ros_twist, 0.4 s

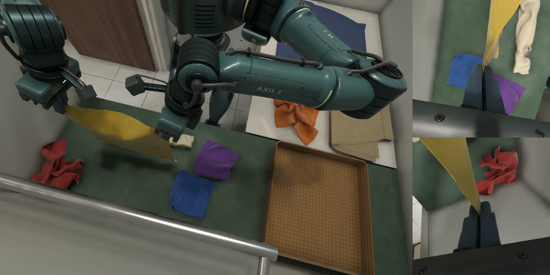R 527 -112 1115, 31 -26 -92, 94 24 24, 2. L 460 145 1113, 29 -23 -93, -94 -23 -24, 2. Base. Camera 571 290 1530, -33 -13 -93, -48 88 5

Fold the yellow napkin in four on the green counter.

right_twist: {linear: {x: 0.000, y: 0.000, z: 0.000}, angular: {x: 0.00, y: 0.00, z: 0.00}}
right_gripper: {position: 0.000}
left_twist: {linear: {x: 0.000, y: 0.000, z: 0.000}, angular: {x: 0.00, y: 0.00, z: 0.00}}
left_gripper: {position: 0.000}
cmd_vel: {linear: {x: 0.000, y: 0.000}, angular: {z: 0.000}}
